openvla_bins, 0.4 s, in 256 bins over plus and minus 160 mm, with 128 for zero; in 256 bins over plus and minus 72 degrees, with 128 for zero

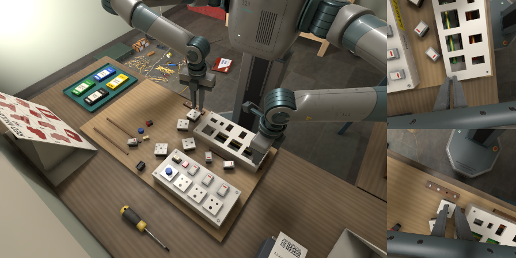R 18 -96 893, 2 62 78, 92 28 -25, 19. L 216 103 715, 3 61 79, 63 -63 45, 8. Base. Camera 727, -3 -61 -79

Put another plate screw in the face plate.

135 127 140 128 128 128 38 128 130 128 128 128 128 1 128 128 128
